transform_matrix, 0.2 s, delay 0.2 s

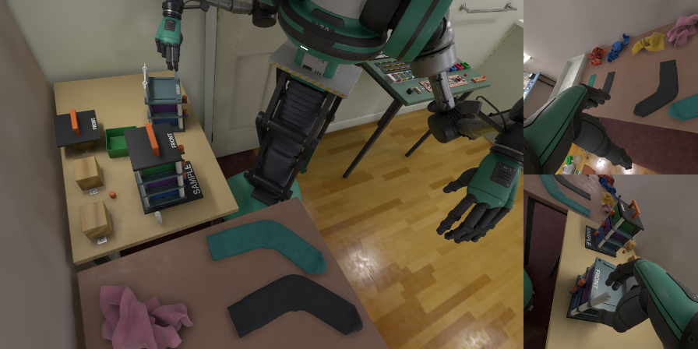R 152 -445 1006, 7 3 -100, 89 44 7, 41, tips 14 19 124, 23 75 125, 6 76 125, -10 40 62, -21 40 55. L 380 430 1176, 0 0 -100, -100 0 0, 96, tips 15 12 123, 21 -106 124, 4 -106 126, -13 -107 122, -28 -104 102. Base. Camera 836 139 1599, -58 -14 -80, -45 87 18
right matrix: -0.444 0.893 0.066 0.152 0.896 0.443 0.030 -0.445 -0.002 0.073 -0.997 1.006; gripper: 0.041; thumb: 0.014 0.019 0.124; index: 0.023 0.075 0.125; middle: 0.006 0.076 0.125; ring: -0.010 0.040 0.062; little: -0.021 0.040 0.055
left matrix: 0.001 -1.000 0.001 0.380 -1.000 -0.001 0.003 0.430 -0.003 -0.001 -1.000 1.176; gripper: 0.096; thumb: 0.015 0.012 0.123; index: 0.021 -0.106 0.124; middle: 0.004 -0.106 0.126; ring: -0.013 -0.107 0.122; little: -0.028 -0.104 0.102
base: 0.000 0.000 0.000

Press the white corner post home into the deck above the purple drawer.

right matrix: -0.444 0.896 0.019 0.136 0.896 0.444 0.014 -0.460 0.004 0.023 -1.000 1.028; gripper: 0.043; thumb: 0.015 0.018 0.124; index: 0.023 0.076 0.125; ring: -0.010 0.040 0.065; little: -0.021 0.039 0.060
